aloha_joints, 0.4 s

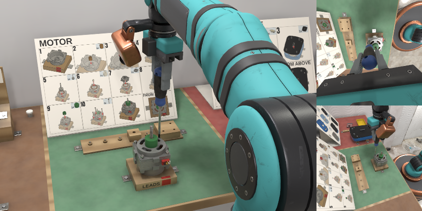R joints 16 -9 99 0 90 -106, 544 -135 256, 0 0 -100, -100 0 0, 33. Camera -180 280 655, 76 -43 -49, -48 -88 2
[0.275, -0.158, 1.726, 0.004, 1.571, -1.850, 0.30]

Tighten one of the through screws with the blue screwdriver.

[0.273, -0.157, 1.732, -0.003, 1.571, -1.571, 0.01]
